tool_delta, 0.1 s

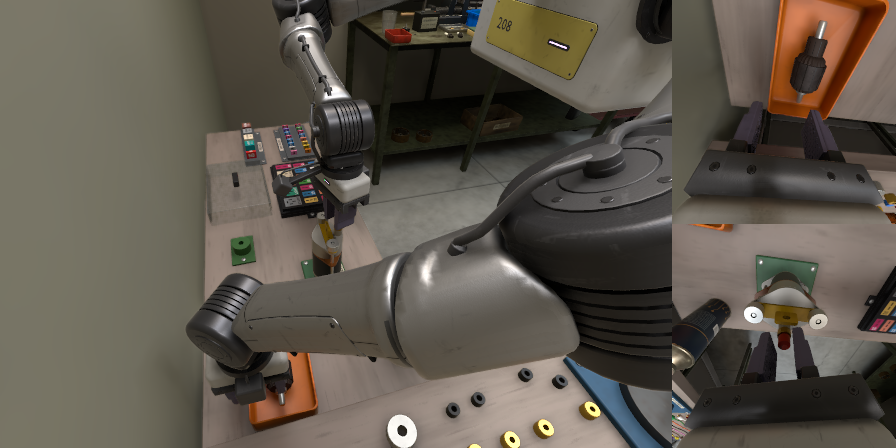R 16 398 442, 0 100 0, -54 0 84, 23. L -100 489 183, 0 100 0, 97 0 23, 50. Base. Camera 591, 2 69 73, 100 -3 0

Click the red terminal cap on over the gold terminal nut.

R491502479500500500527 L500500500
